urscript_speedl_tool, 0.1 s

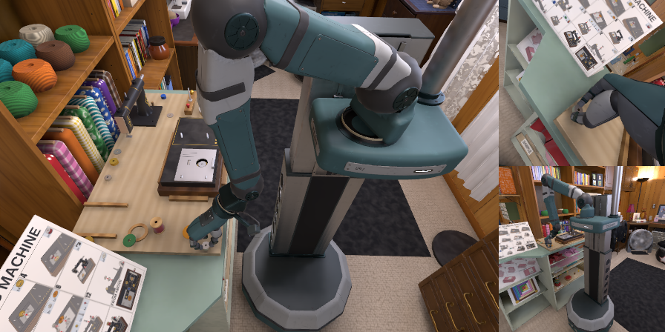R -101 696 328, -1 100 -1, -95 -1 -30, 5, tips 16 33 124, 15 63 125, 7 44 66. Base. Camera 1606, 2 75 66, 100 -2 0

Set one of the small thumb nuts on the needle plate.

speedl(in_tool([-0.012, -0.003, -0.087, -0.01, 0.00, 0.03]), a=5)
rq_move(255)
set_thumb([0.000, 0.000, 0.000])
set_index([0.000, 0.000, 0.000])
set_middle([0.000, 0.000, -0.012])
set_base([0.000, 0.000, 0.00])
